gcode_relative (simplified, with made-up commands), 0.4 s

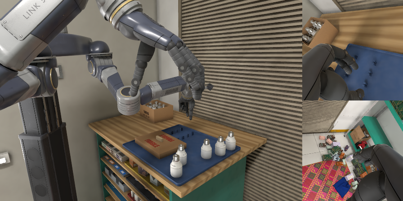R 482 -345 435, 0 0 -100, 100 0 0, 96, tips 15 -12 123, 21 106 124, 4 106 125, -13 107 122, -28 104 102. L 511 328 156, 3 1 -100, 18 -98 -1, 37, tips 15 -21 125, 24 -73 125, 6 -73 126, -10 -40 66, -22 -39 60. Base. Camera 539 -701 510, -22 94 -25, 98 21 -4

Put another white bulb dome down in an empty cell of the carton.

T2 G91 G1 X43.0 Y-82.9 Z-0.6 A-0.5 B1.2 C-8.5 S37.5
